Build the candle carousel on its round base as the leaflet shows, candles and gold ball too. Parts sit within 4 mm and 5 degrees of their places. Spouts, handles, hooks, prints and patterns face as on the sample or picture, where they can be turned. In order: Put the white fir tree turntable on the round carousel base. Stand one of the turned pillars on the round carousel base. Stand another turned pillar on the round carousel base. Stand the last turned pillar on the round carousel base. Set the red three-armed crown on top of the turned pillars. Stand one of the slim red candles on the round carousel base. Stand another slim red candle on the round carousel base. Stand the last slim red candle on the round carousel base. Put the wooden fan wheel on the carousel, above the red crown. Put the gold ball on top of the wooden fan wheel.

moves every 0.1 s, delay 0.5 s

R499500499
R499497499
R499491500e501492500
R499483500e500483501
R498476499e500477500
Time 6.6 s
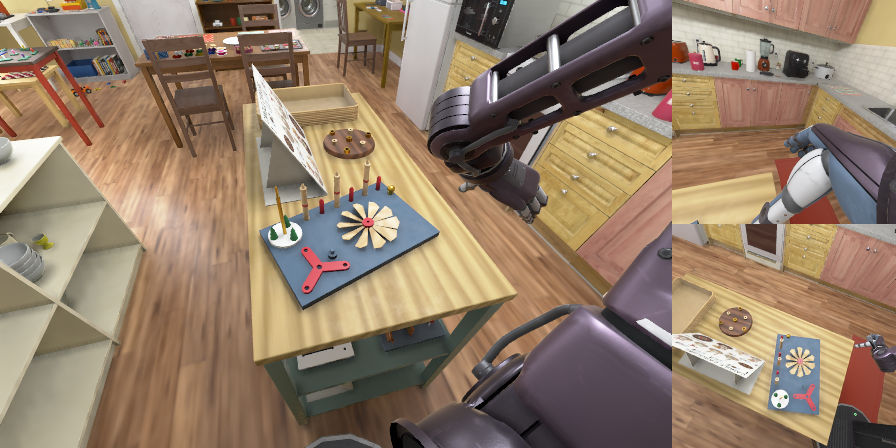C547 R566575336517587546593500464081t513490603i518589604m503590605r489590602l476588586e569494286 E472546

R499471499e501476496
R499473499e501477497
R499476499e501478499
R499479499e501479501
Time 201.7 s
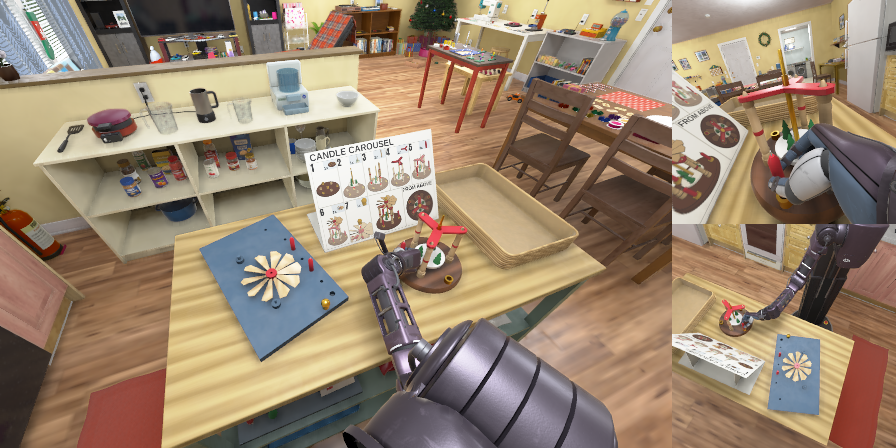C545 R549656381500560580600499500003t513528604i513549605m505538553r492536547l482535543e537630279 E457544

hold
hold
hold
hold
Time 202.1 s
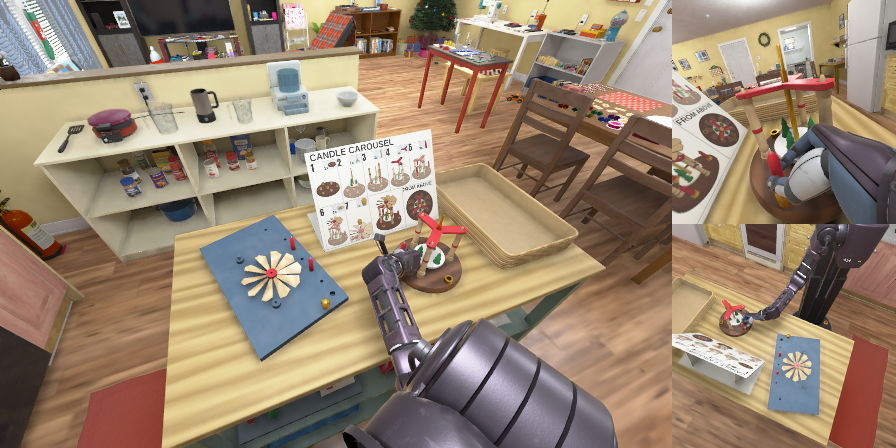C545 R550657381500560580600499500003t515528604i513549605m505538553r492536547l482535543e537630279 E457544

R499504499t501516494i503484493
R498509499t502524490i505476488
R498512499t502525489i505475487
R498513499t500525489
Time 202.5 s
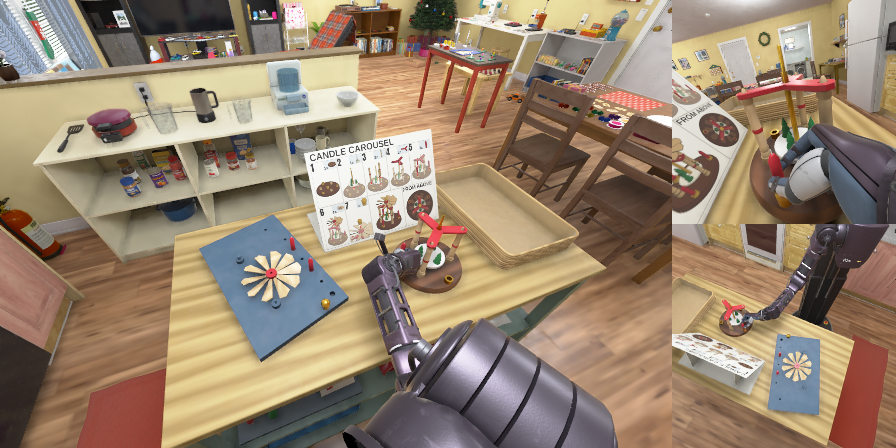C545 R550656380500561579600499500003t513528604i513549605m505538553r492536547l482535543e537630279 E457544

R498513500
R498511500
hold
hold
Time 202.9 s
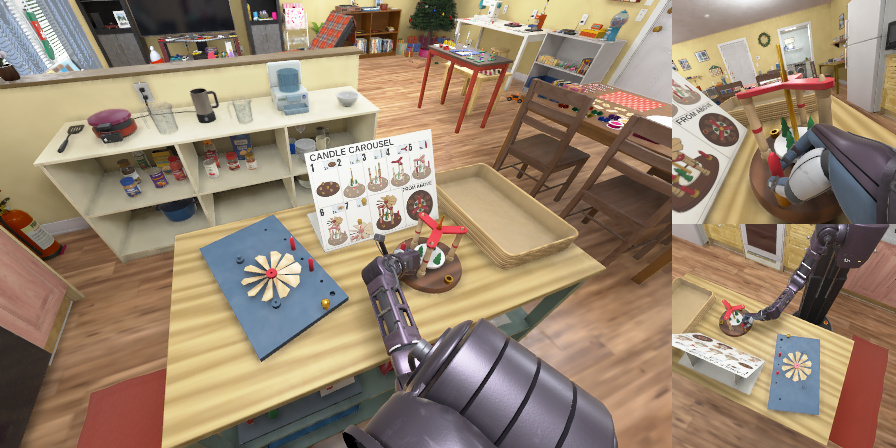C544 R550658381500560580600499500002t515528604i513548605m505538553r492536547l482535543e537630280 E457544

R498505500
R498503500
R498502500
R498501500
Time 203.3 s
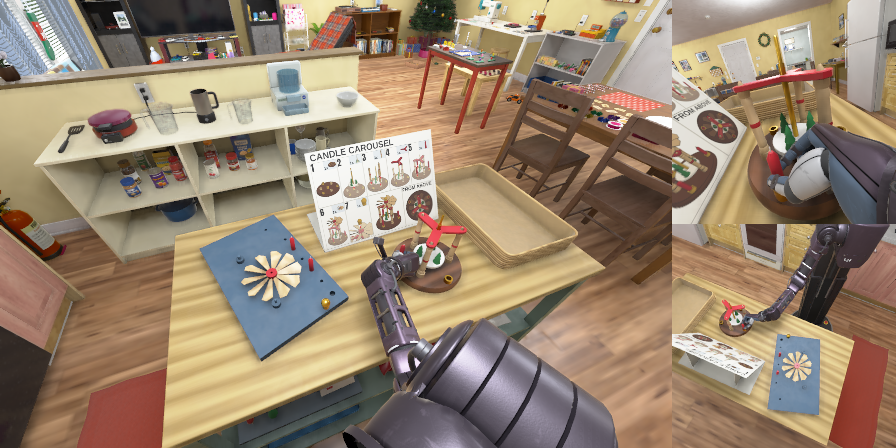C544 R550660381500560580600499500002t515529604i514548605m505538553r492536547l482535543e536630280 E457544

hold
R498502499500500500500
hold
hold
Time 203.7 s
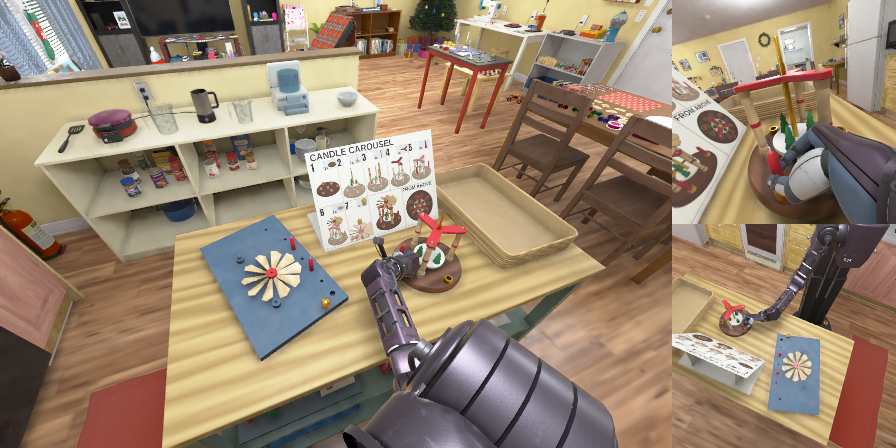C544 R549659381500560580600499500002t515529604i514548605m505538553r492536547l482535543e536630280 E457544

R499500500500500500500
Rt499524489i505474486
hold
hold
R499500500
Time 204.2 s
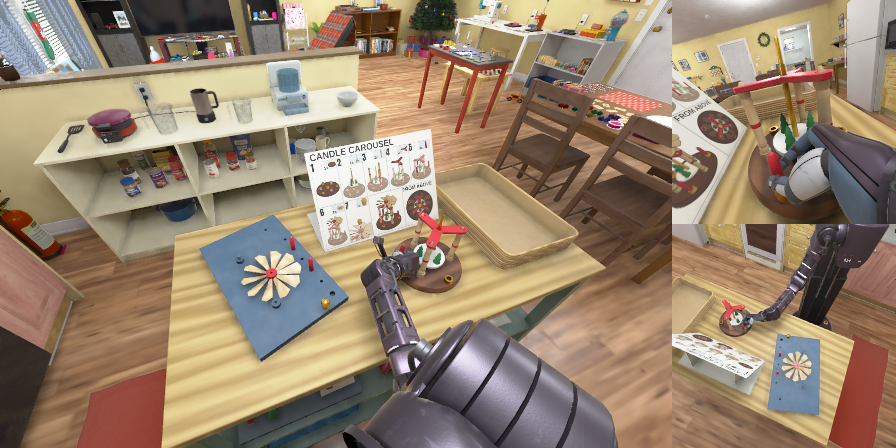C545 R549659381501560580600499500002t514529604i514548605m505538553r492536547l482535543e536630279 E457544

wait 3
Rt500523490i505475487
R499501499t499512496i502488495
R499502499t500499500i500501500
Rt500498500i500502500
R499502499t500496500i500504500
Rt499489500i499512500m500499502r500500501l500500501
Rt499484500i499517500m500499503r500499503l500499502
Rt499489500i499512500m500499506l500498505
Ri500505500m500500505r500499505
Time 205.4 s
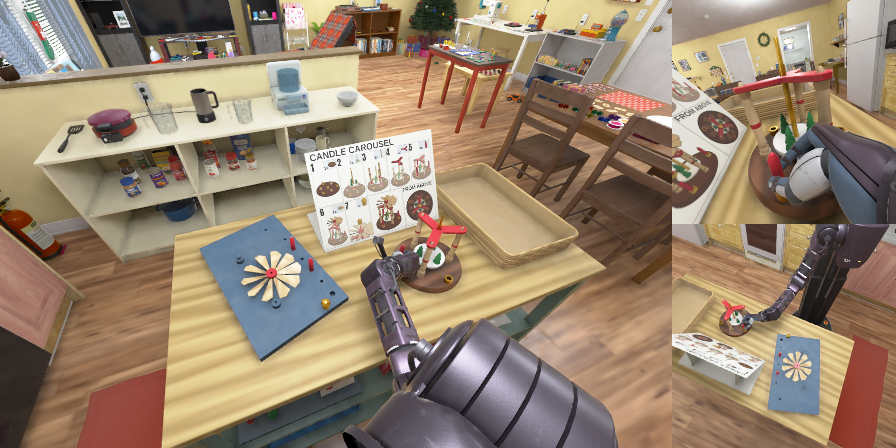C545 R549659381500560580600499500006t514526604i513551605m505538553r492536547l482535543e536630279 E457544

Rm500500505l500500503
Rm500500504r500500503l501500501
Rl501500501
R499498498r500500502l500500501
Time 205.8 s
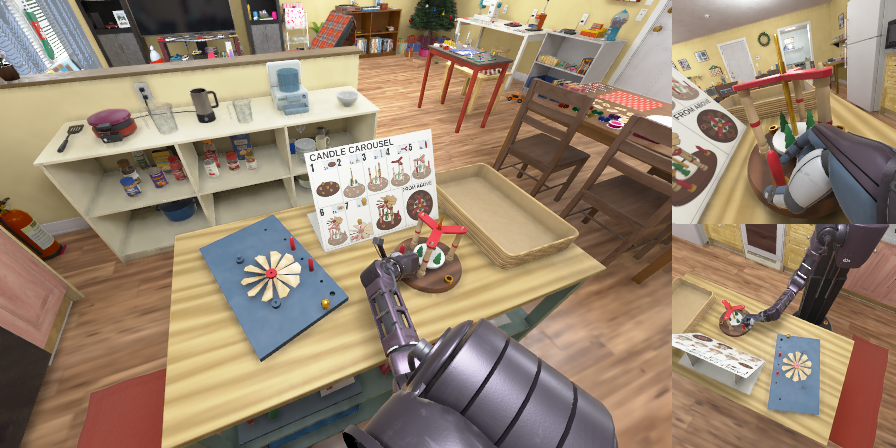C545 R549660380500560580600499500026t513513604i512566605m505537556r492535550l482533545e536630279 E457544

R499497496500499500500l500500502
R499495493500498500500
R497491488500497500500r500499501e510501488
R493488483500495500500e518500484
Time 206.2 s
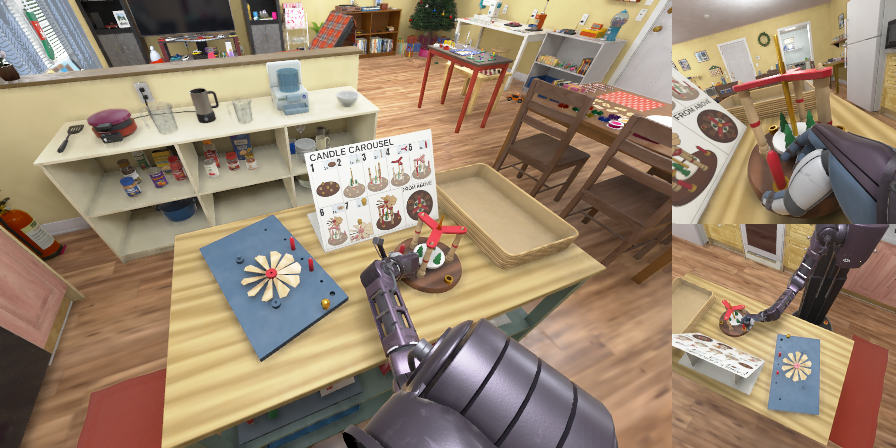C545 R549660380500560580600499500027t512512604i512566606m505537562r492535554l482533548e536630279 E457544

R485485481500492500500e519500481
R475484480500489500500e517500481
R463486482500486500500e515499485
R453489485500483500500e513498491
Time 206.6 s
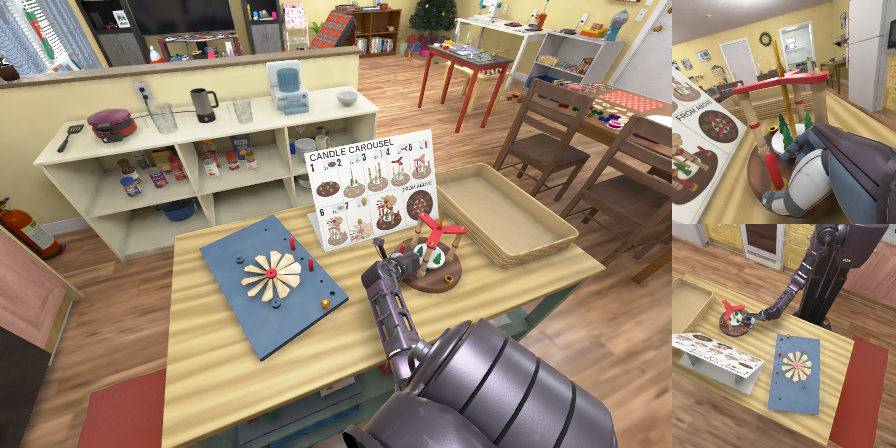C545 R549658378498560580600500502027t512512604i512566606m505537562r492534555l482533550e538630276 E457544

R446491490500481500500e507498496
R444494493500480500500e501500500
R443495496500480500500e497501504
R443497497500481500500e494501507
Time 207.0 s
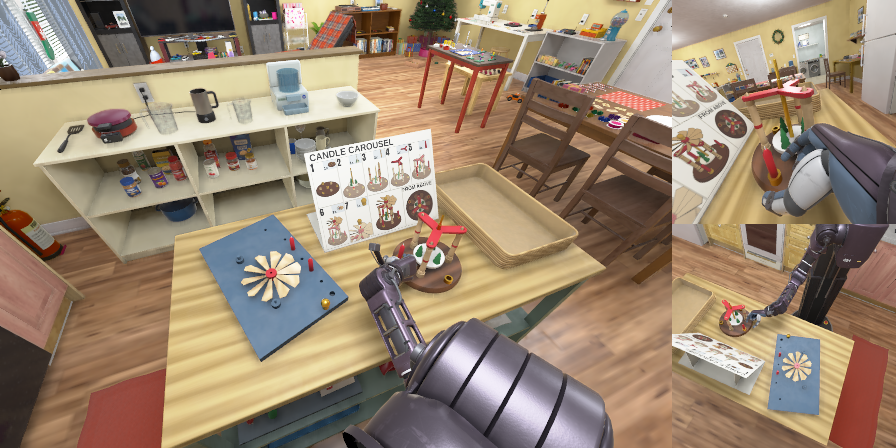C545 R539652370487560579599500516027t512512604i512566606m505537562r492534556l482533550e544630269 E457544

R449497498500484500500
R459497498500488500500
R470497497500491500500
R481498497500495500500
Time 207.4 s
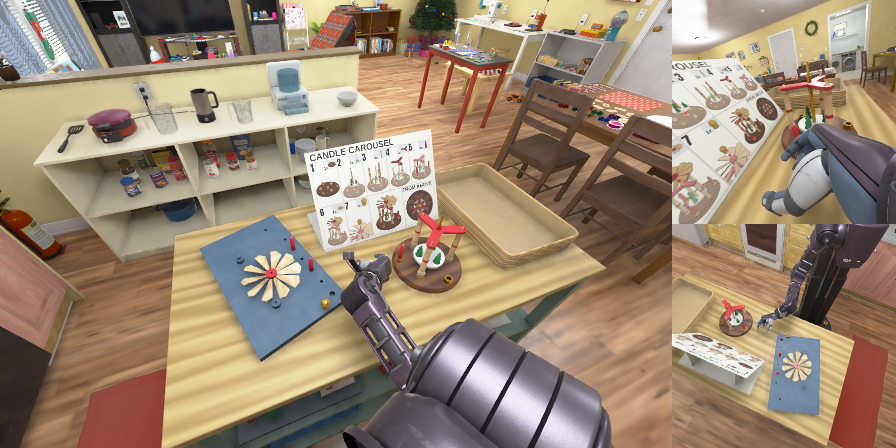C545 R517649367467560573591499541027t512512604i512566606m505537562r492534556l482533550e545630268 E457544

R490498498500497500500
hold
hold
hold
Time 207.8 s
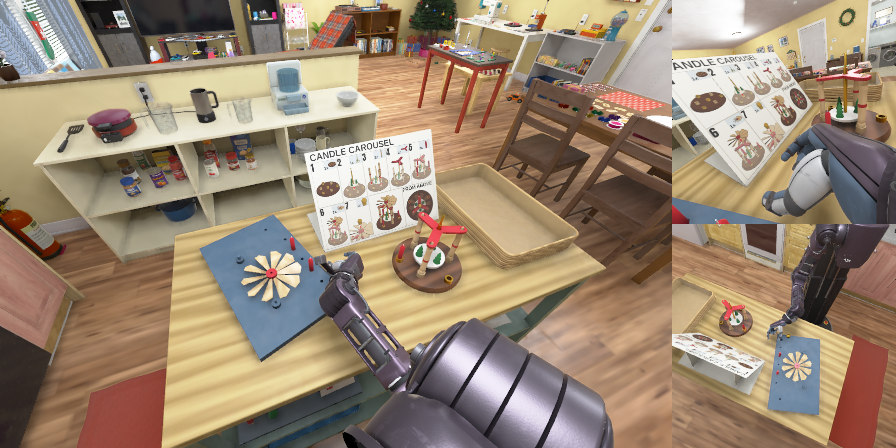C545 R499648366454560565582499558027t512512604i512566606m505537562r492534556l482533550e541631271 E457544

B499499501
B496492506
R500500499 B491481514
B484468523
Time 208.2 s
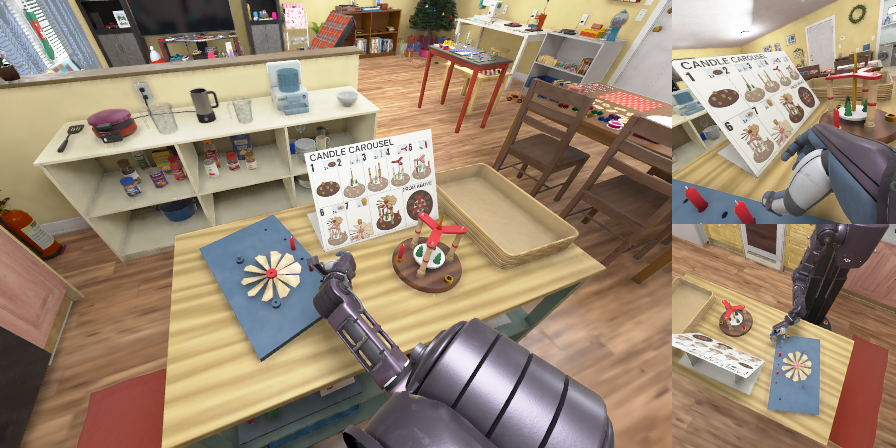C545 R497647366453560564581499559027t512512604i512566606m505537562r492534556l482533550e541631271 E457544

B479458531
B476451536
B475447538
B476448537
B478453534
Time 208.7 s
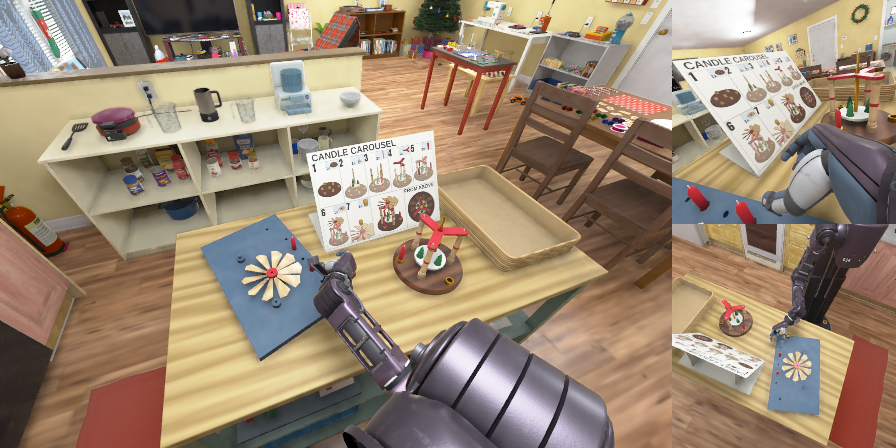C544 R498647366453560565581499559027t512512604i512566606m505537562r492534556l482533550e543631272 E457544

B481461529
B486471522
B492484512
hold
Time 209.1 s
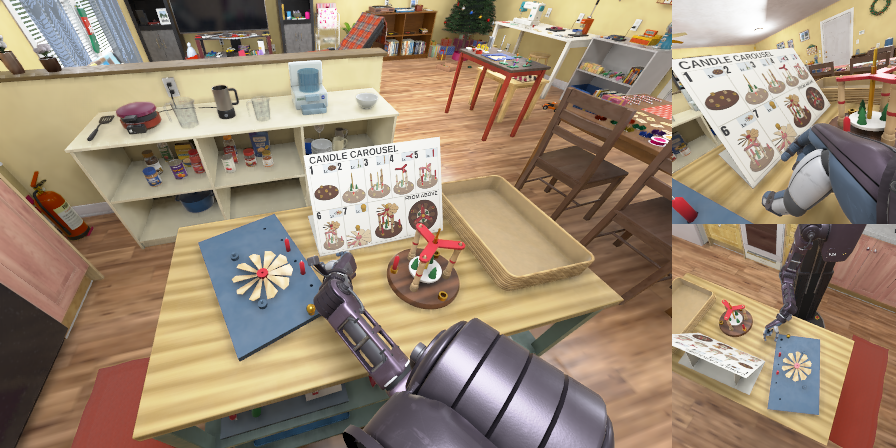C545 R497648366453560565581499559027t512512604i512566606m505537562r492534556l482533550e540631271 E457544

hold
hold
hold
hold
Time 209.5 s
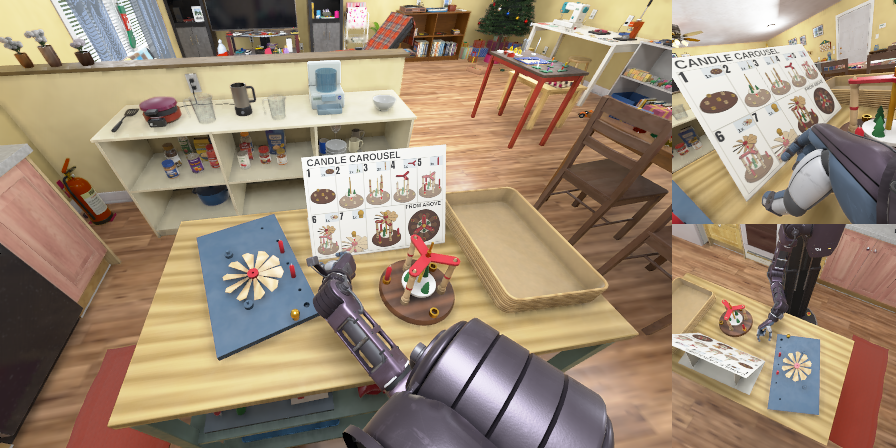C545 R496648365453560564580500559027t512512604i512566606m505537562r492534556l482533550e539631271 E457544

hold
hold
hold
R499500499
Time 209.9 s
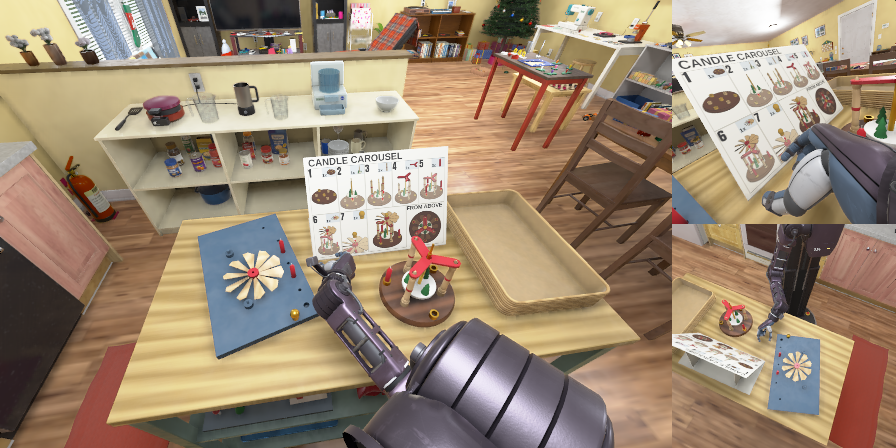C545 R497647366453560565581499559027t512512604i512566606m505537562r492534556l482533550e541631271 E457544

R500504500e500504500
R500512500e500513500
R499521499e500520500
R499525499e500523500
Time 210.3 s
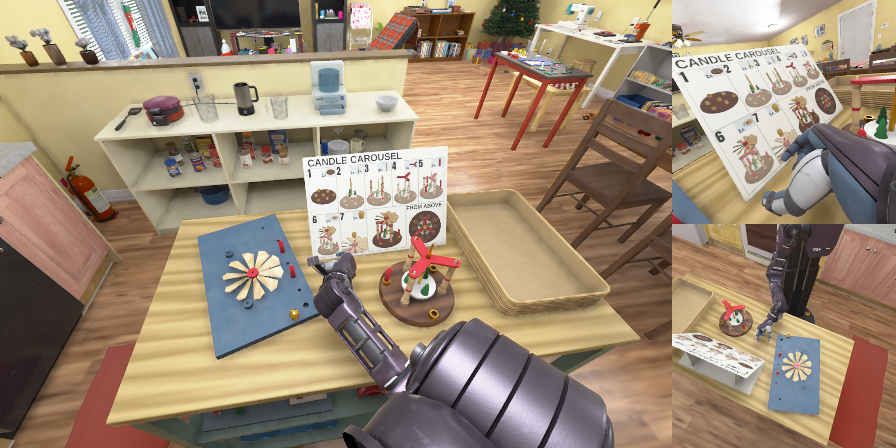C545 R497648366453560565581499559027t512512604i512566606m505537562r492534556l482533550e541631271 E457544

R499524499e500523500
R499519500e501522501
R499510500e501514501
hold
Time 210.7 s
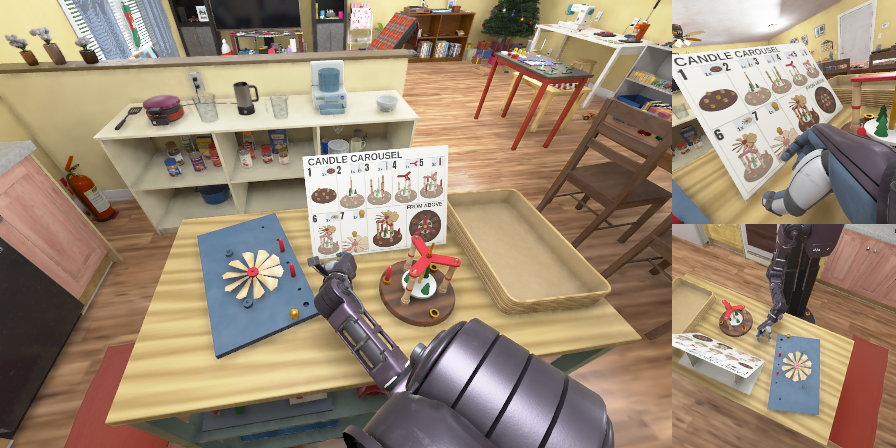C545 R497648366453560565581499559027t512512604i512566606m505537562r492534556l482533550e541632271 E457544

hold
hold
hold
R496498497500498500500
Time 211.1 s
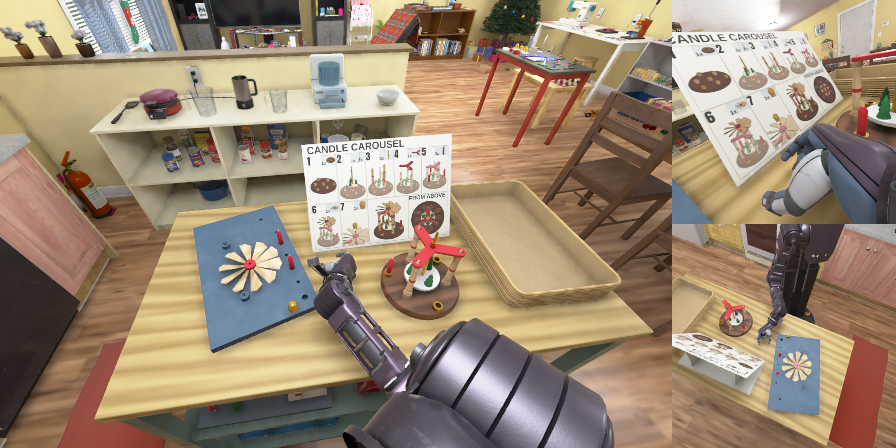C545 R497648366453560565581499559027t512512604i512566606m505537562r492534556l482533550e541631271 E457544

R491495495500495500500
R485492494500492500500
R481492495500489500500
R477492495500486500500
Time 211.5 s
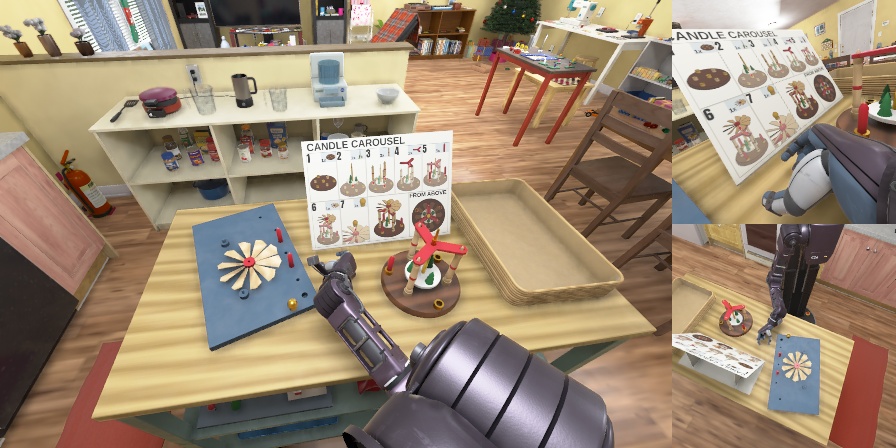C545 R497647366453560565581499559027t512512604i512566606m505537562r492534556l482533550e541631271 E457544

R474493495500483500500
R475495497500484500500
R478498498500486500500e509495515
R482500499500490501500e506495514
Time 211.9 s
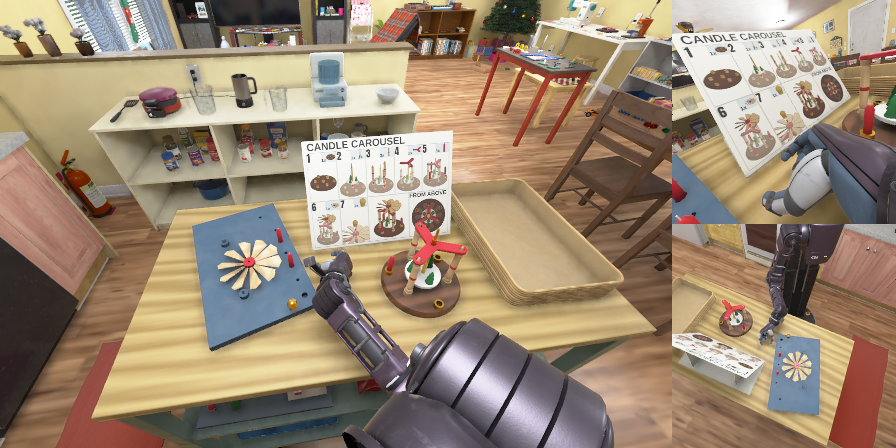C545 R492645364447560559574499567027t512512604i512566606m505537562r492534556l482533550e542630272 E457544

R485502500500492500500e503497511
R489502501500495500500
R493503501500497500500
R496502500500498500500
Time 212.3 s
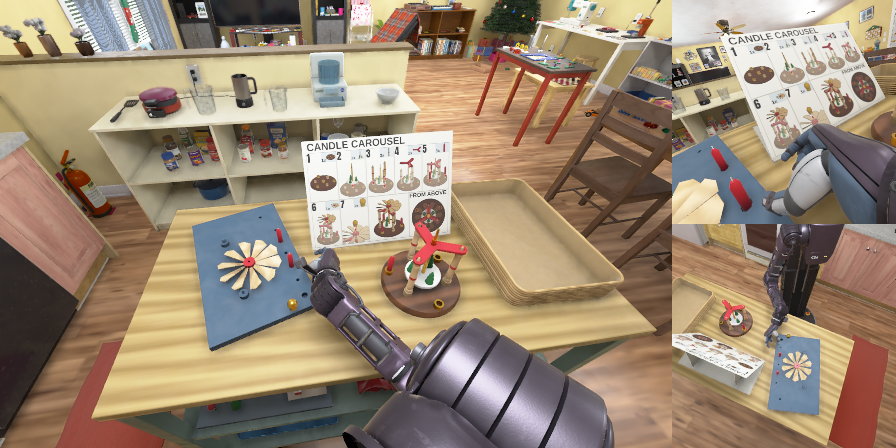C545 R482643362435560547558499581027t512512604i512566606m505537562r492534556l482533550e545629277 E457544

R497501500
hold
hold
hold
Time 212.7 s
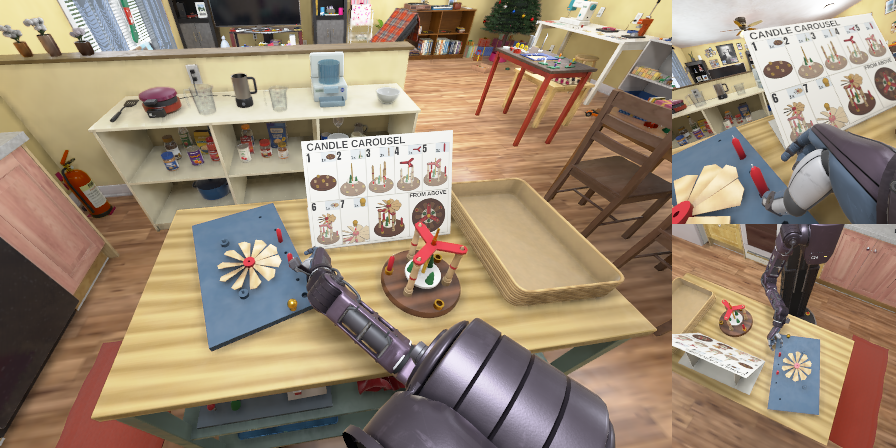C545 R477644362432560542552500586027t512512604i512566606m505537562r492534556l482533550e546628280 E457544

R496503501t500505500i500495500
R493506503
R489509505t500505500i500494500
R487511506t500504500i500494500
R488510506t500504500i500494500
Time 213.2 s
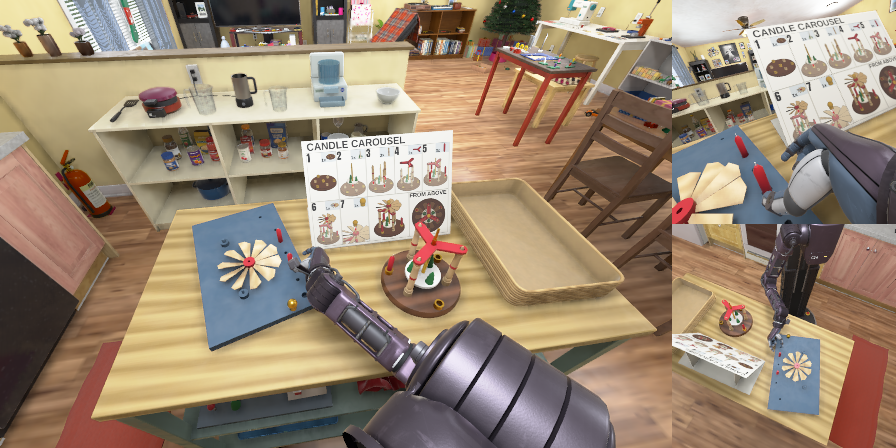C545 R477644363431560541551500586027t512512604i512566606m505537562r492534556l482533550e545628280 E457544

R491508505i500494500
R494505503t500504500i500494500
R496503501t500504500i500494500
R498501500t500504500i501494500
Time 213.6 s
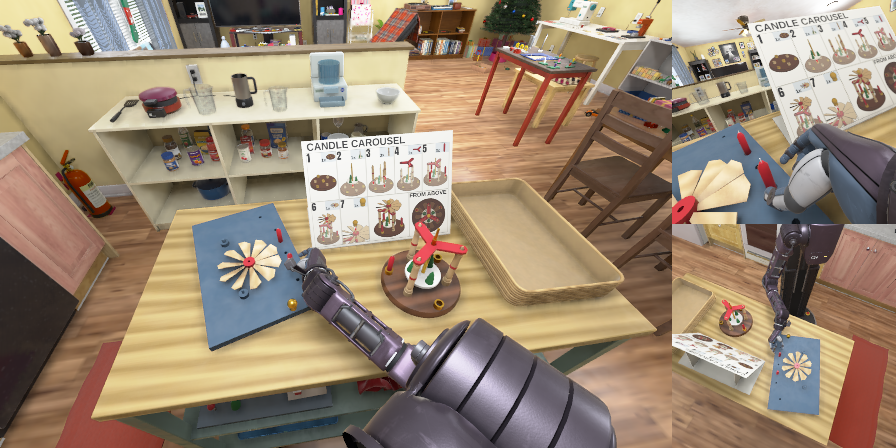C545 R473648365431560541551500586018t512517604i513560606m505537562r492534556l482533550e541628281 E457544

Rt500504500i501493500
Rt500504500i501493500
Rt500504500
Rt500504499i501494498
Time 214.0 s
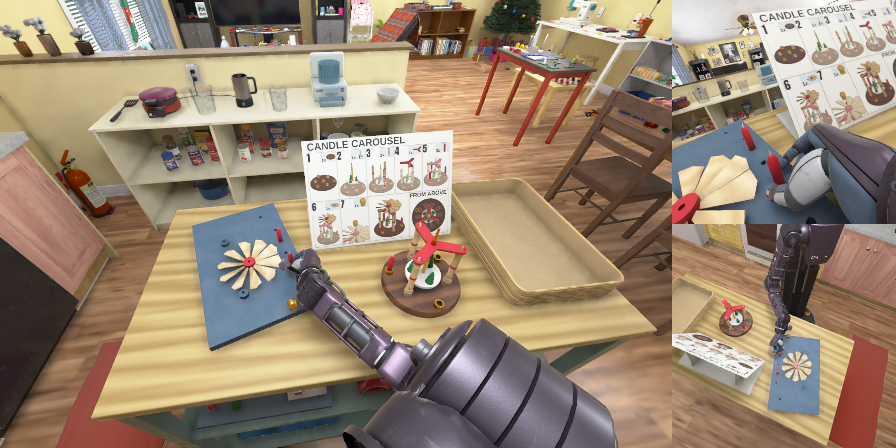C545 R470650366431560541551500586010t513522604i513552606m505537562r492534556l482533550e538629282 E457544

Rt501508498i502490496m500500498r500500498l500500498
Rt501512496i502487494m500500497l501500498
Rr500500497
Rt501513496i502486495m500500497l501500498
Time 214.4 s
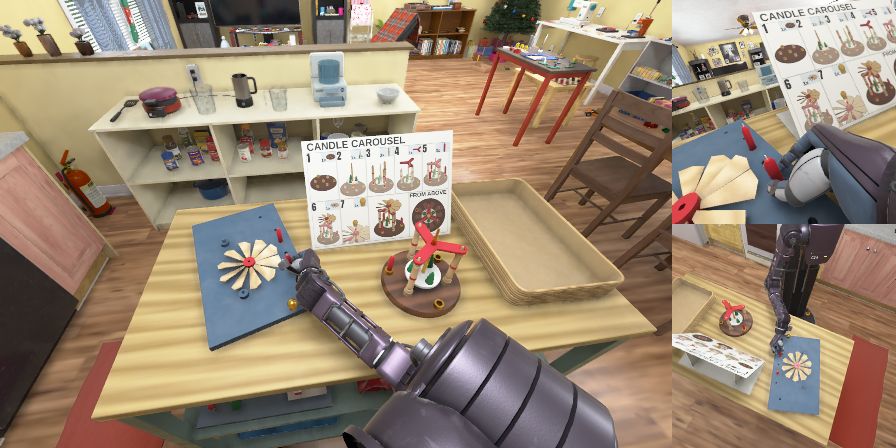C545 R470650366431560541551500586005t513524605i513548607m505537562r492534556l482533550e538629282 E457544

Rr500500498
Rm500500497r500500498l500500498
R499499499t502514496i503485494r500500498l500500498
R499497499m500500497r500500498
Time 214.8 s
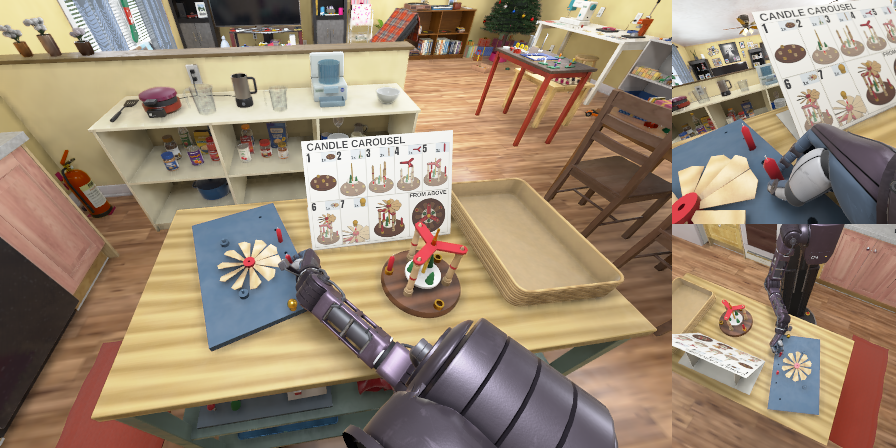C545 R470650366431560541551500586004t512525604i513547606m505537559r492534553l483533548e538629282 E457544

R499495499r500500498l500500498
R499493500i500485494m500500498r500500498
R500491500m500501498r500501498l500501499
R500490500
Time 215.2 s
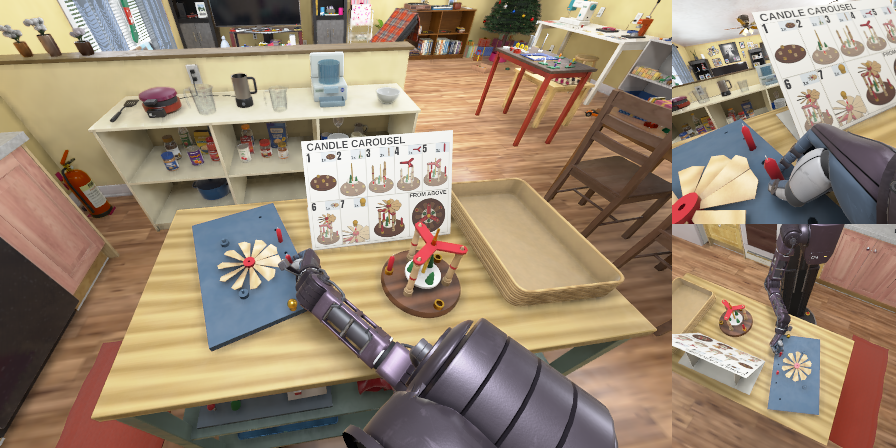C545 R470650366431560541551500586004t512525604i514546606m505537556r492533551l482533546e538629282 E457544

R500487500e505496507
R500483500500499500500e506495509
R502477503t503514496r499501499l500501499e507494512
R505471507500498500500
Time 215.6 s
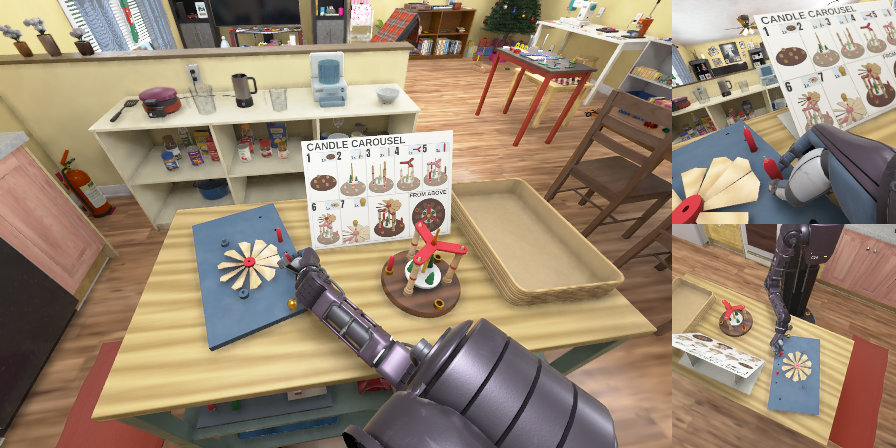C545 R470648366431560541551500586004t512526604i513546606m505537554r492534549l482533544e538628282 E457544

R510464514500498500500
R517460521500498500500
R524459527500498500500
R530462531500497500500e527474531
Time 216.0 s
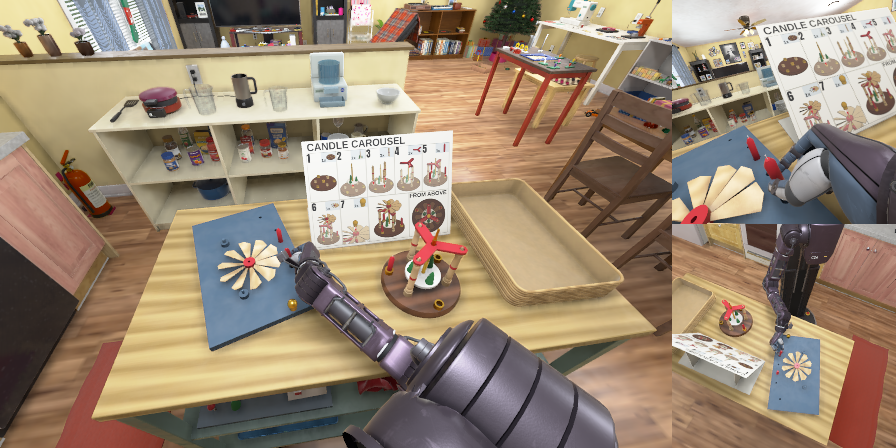C545 R471642367431560540550500586004t512526604i513546606m505538553r492534548l482534544e540627285 E457544

R534465532500497500500e532470529
R538469532500497500500
R542474529500497500500
R546478527500496500500
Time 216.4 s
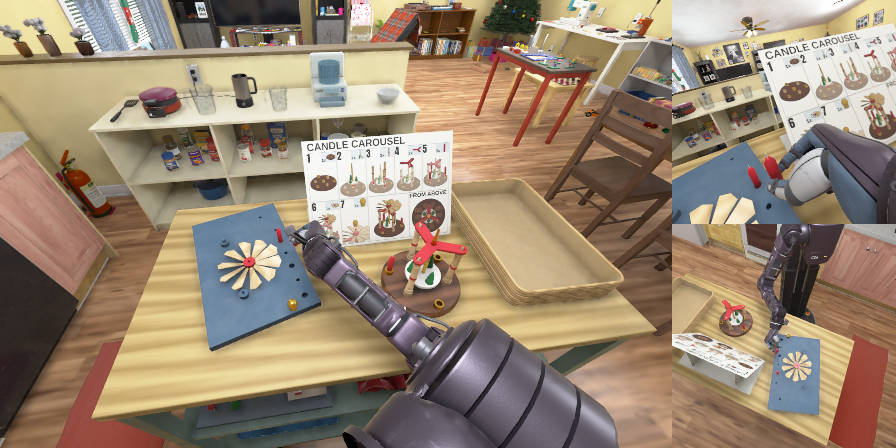C545 R477627375430560538548500588004t513525604i513546606m505538553r491535547l482535543e546622295 E457544

R549481523
R552484519501497500500
R554488514501497500500
R556492509500496500500
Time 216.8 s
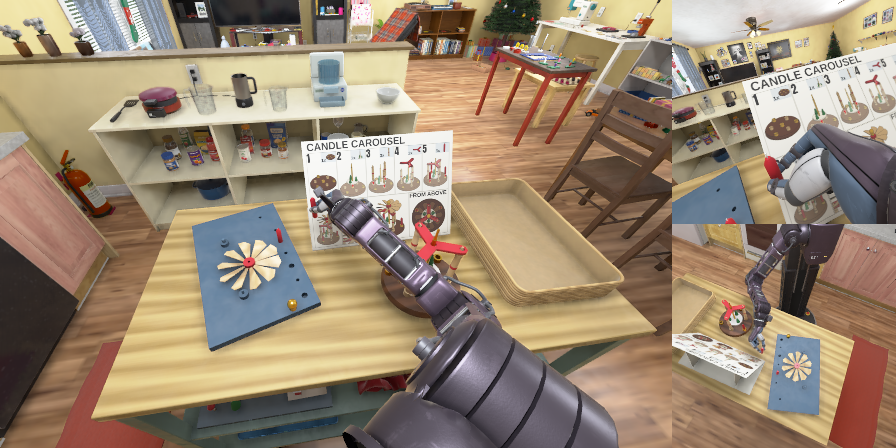C545 R492614387428560535544500590004t513525604i513546606m505538553r491535547l482535543e558610305 E457544

R557496503500497499500
R557500497500497499500
R555504490500497500500
R553508485500497500500
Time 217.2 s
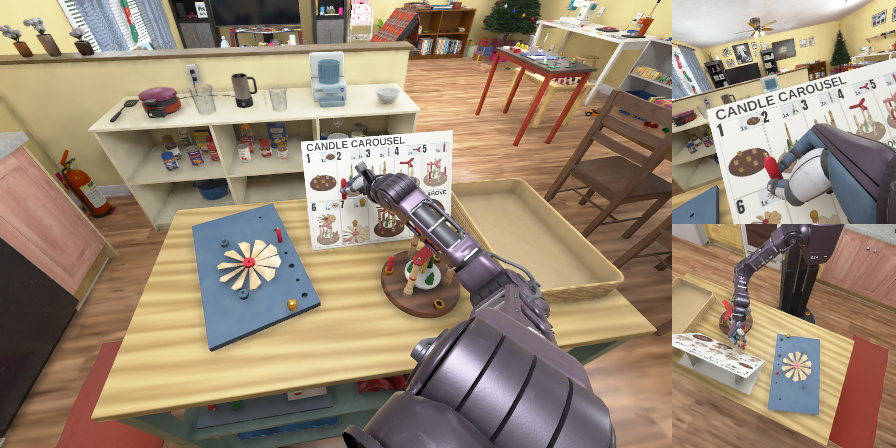C545 R515608396426560531539500592004t513526604i513546606m505538553r491535547l482535543e572598305 E457544

R551513480500497500500
R549518476500497500500
R546522473500497500500
R542526471500496500500
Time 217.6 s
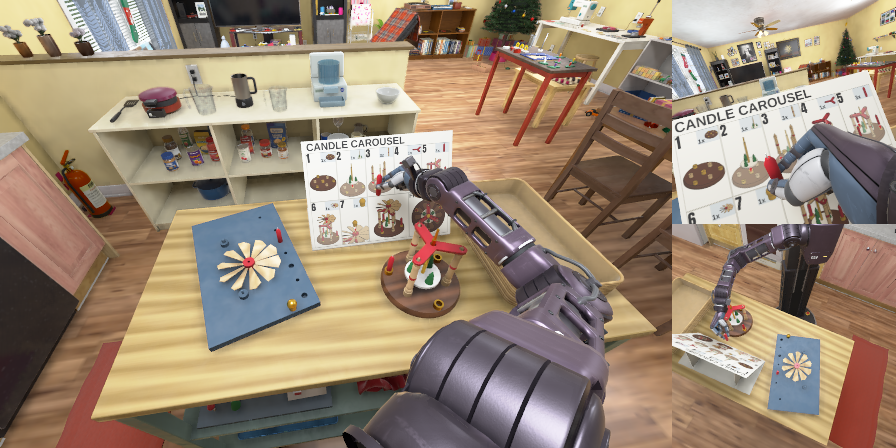C545 R538608395425560528535500594004t513526604i513546606m505538553r491535547l482535543e584590298 E457544

R537531470500496499500
R532536471500497499500
R524538475500497500500
R516536482
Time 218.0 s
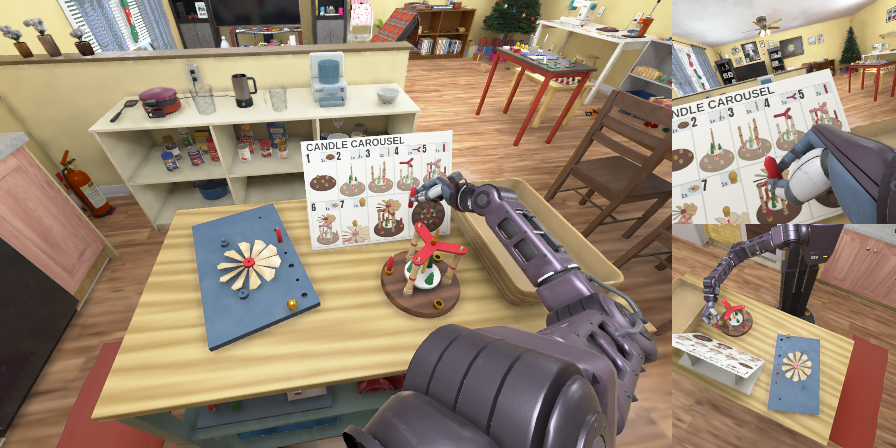C545 R556614387424560525531500595004t513526604i514546606m505538553r491535547l482535543e588593286 E457544

R509531489500498500500
R504524494
R501518496500499499500
R499511498
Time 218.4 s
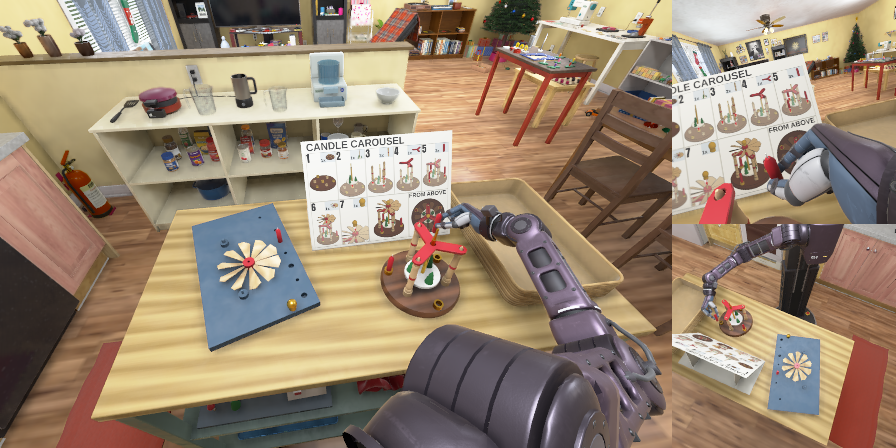C545 R570628375423560522527500596004t513526604i514546606m505538553r491535547l482535543e586601277 E457544

R499507499
R499504500
hold
hold
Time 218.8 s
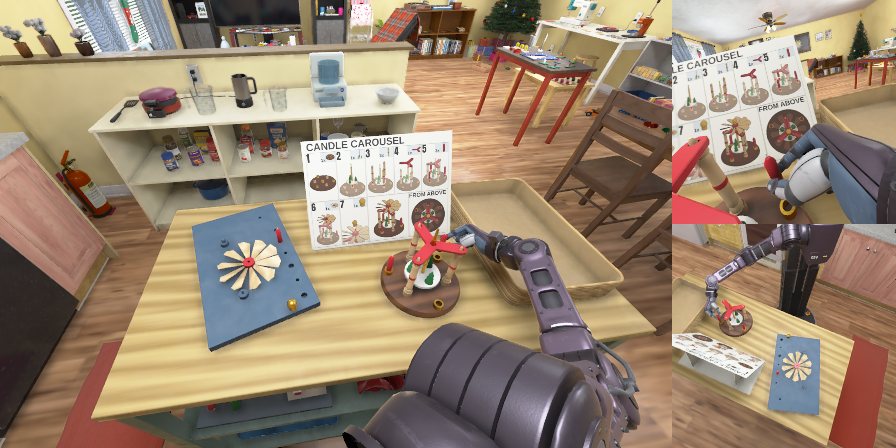C545 R573639372423560520525500597004t513526604i514546606m505538553r491535547l482535543e582606277 E457544

Rt501514496r500501499
hold
hold
hold
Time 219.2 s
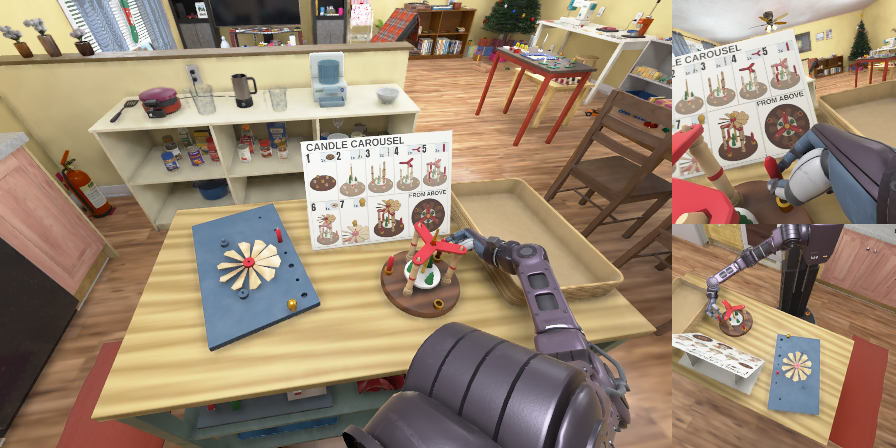C545 R573641372423560520525500597004t513526604i514546606m505538553r491535547l482535543e581606277 E457544

hold
R498499500
hold
hold
hold
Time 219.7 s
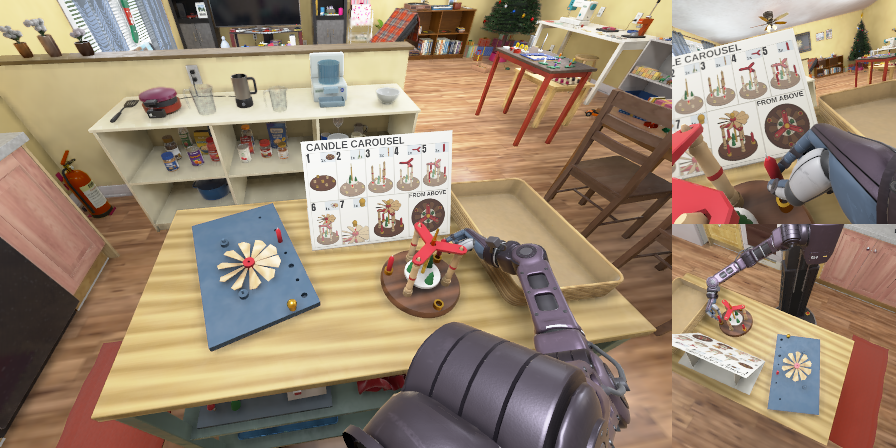C545 R573641372423560520525500597004t513526604i514546606m505538553r491536547l482535543e581606277 E457544

R499501500499500502500
R499504500497500505500
R499505501497500506500
R499505501
R499505500
R499505499
R499504499
R499499500
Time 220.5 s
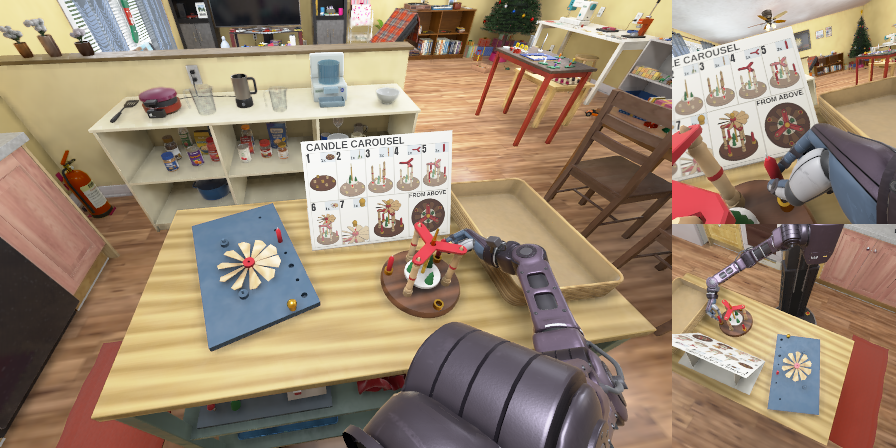C545 R573642372420557519525503597004t513526604i514546606m505538553r491536547l482535543e581607279 E457544

R499499500
hold
hold
hold
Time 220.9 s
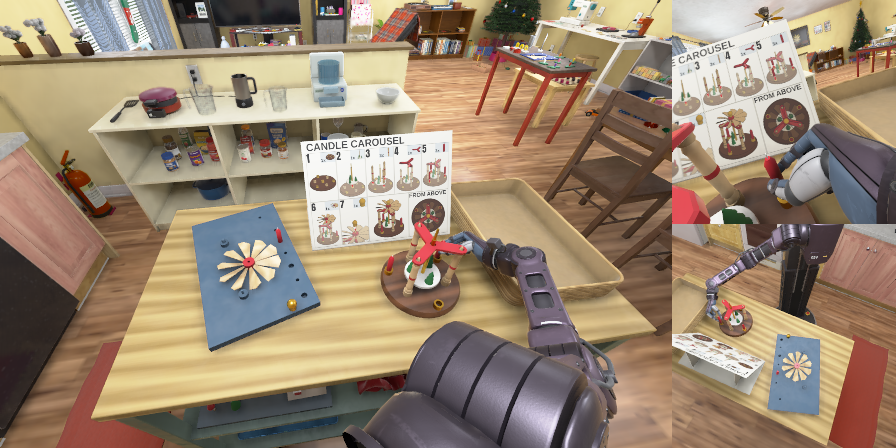C545 R573644372419556518525504597004t513526604i514546606m505538553r491536547l482535543e580607280 E457544

hold
hold
R498498500
R498497500
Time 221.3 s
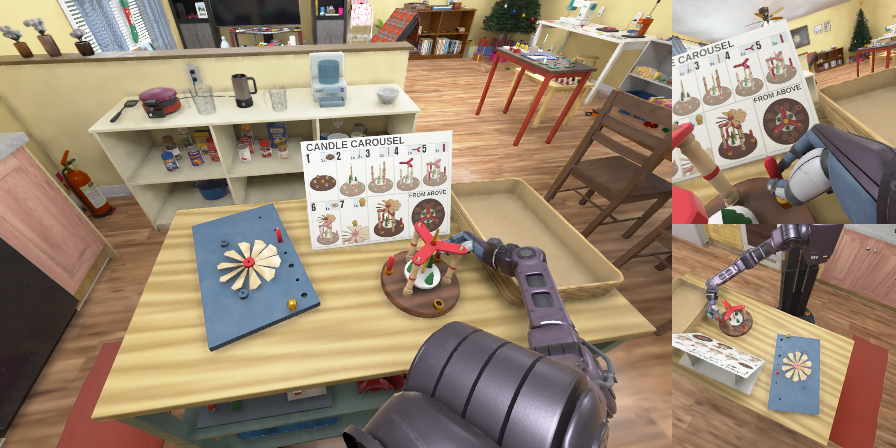C545 R573643372419556518525504597004t513525604i514546606m505538553r491536547l482535543e580607280 E457544

R498496500
R499495499
hold
R500498498500500499500
hold
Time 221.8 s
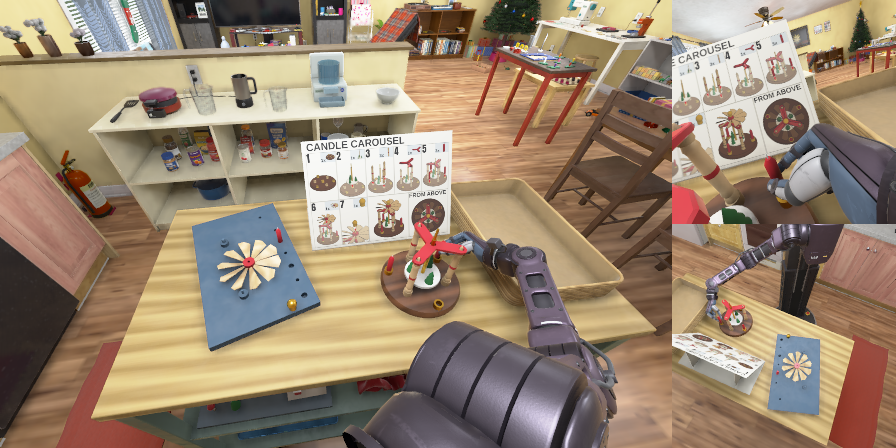C545 R573643372419556518525504597004t513526604i514546606m505538553r491536547l482535543e580607280 E457544

hold
hold
hold
hold
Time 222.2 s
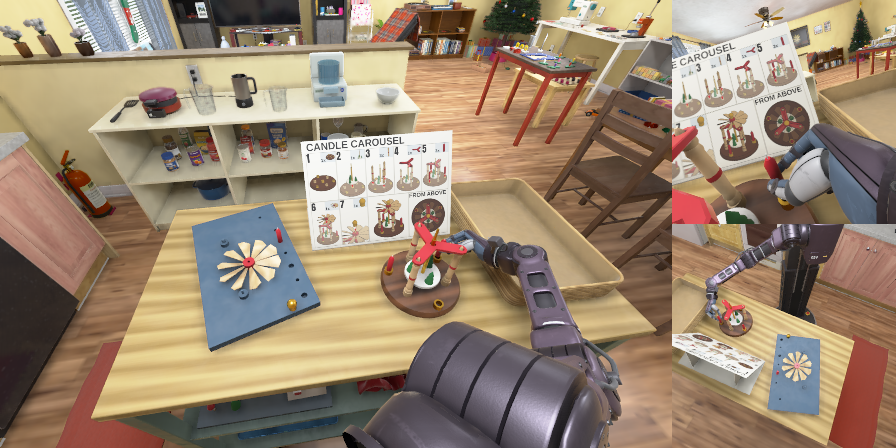C545 R573642372419556518525504597004t513526604i514546606m505538553r491536547l482535543e581607279 E457544

R499500500499500500500
R499500500498500500500
R499501501498500500500
R499503500
R498504500499500500500
R498505499
R499505500
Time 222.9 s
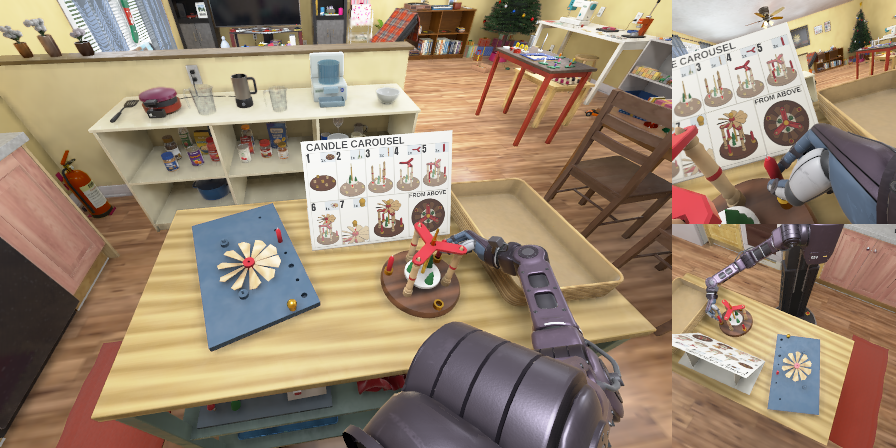C545 R573642372420557518525505597004t513526604i514546606m505538553r491536547l482535543e581606279 E457544

R499505500
R499505500
R499499500
hold
